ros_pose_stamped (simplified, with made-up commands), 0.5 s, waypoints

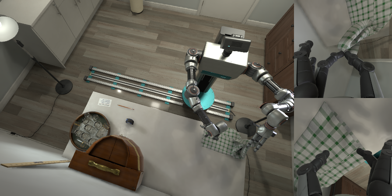R 648 74 840, 2 0 -100, -65 -76 -2, 67, tips 0 -43 145, 23 99 133, 0 41 147, -23 102 129. L 689 281 1141, 42 0 -91, -82 43 -38, 0, tips 0 12 146, 23 -78 145, 0 -4 148, -23 -78 145. Base. Camera 1069 -324 2272, -37 -15 -92, -31 95 -3
right_pose: {position: {x: 0.6485, y: 0.0740, z: 0.8397}, orientation: {x: -0.939, y: 0.344, z: -0.011, w: 0.006}}
right_gripper: {position: 0.0671}
right_thumb: {thumb_x: 0.0000, thumb_y: -0.0434, thumb_z: 0.1449}
right_index: {index_x: 0.0230, index_y: 0.0987, index_z: 0.1326}
right_middle: {middle_x: 0.0000, middle_y: 0.0414, middle_z: 0.1467}
right_ring: {ring_x: -0.0230, ring_y: 0.1024, ring_z: 0.1294}
left_pose: {position: {x: 0.6895, y: 0.2813, z: 1.1411}, orientation: {x: -0.521, y: 0.825, z: -0.115, w: 0.185}}
left_gripper: {position: 0.0000}
left_thumb: {thumb_x: 0.0000, thumb_y: 0.0124, thumb_z: 0.1463}
left_index: {index_x: 0.0230, index_y: -0.0775, index_z: 0.1451}
left_middle: {middle_x: 0.0000, middle_y: -0.0042, middle_z: 0.1475}
left_ring: {ring_x: -0.0230, ring_y: -0.0776, ring_z: 0.1453}
base: {forward: 0.0000, left: 0.0000, turn_left: 0.000}

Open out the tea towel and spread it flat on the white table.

right_pose: {position: {x: 0.6414, y: 0.0761, z: 0.8057}, orientation: {x: -0.918, y: 0.396, z: 0.002, w: 0.001}}
right_gripper: {position: 0.0675}
right_thumb: {thumb_x: 0.0000, thumb_y: -0.0439, thumb_z: 0.1449}
right_index: {index_x: 0.0230, index_y: 0.1032, index_z: 0.1282}
right_middle: {middle_x: 0.0000, middle_y: 0.0418, middle_z: 0.1468}
right_ring: {ring_x: -0.0230, ring_y: 0.1026, ring_z: 0.1295}
left_pose: {position: {x: 0.6895, y: 0.2813, z: 1.1410}, orientation: {x: -0.521, y: 0.825, z: -0.115, w: 0.184}}
left_thumb: {thumb_x: 0.0000, thumb_y: -0.0047, thumb_z: 0.1383}
left_index: {index_x: 0.0230, index_y: -0.0773, index_z: 0.1454}
left_middle: {middle_x: 0.0000, middle_y: 0.0179, middle_z: 0.1354}
left_ring: {ring_x: -0.0230, ring_y: -0.0771, ring_z: 0.1452}
base: {forward: 0.0000, left: 0.0002, turn_left: 0.000}
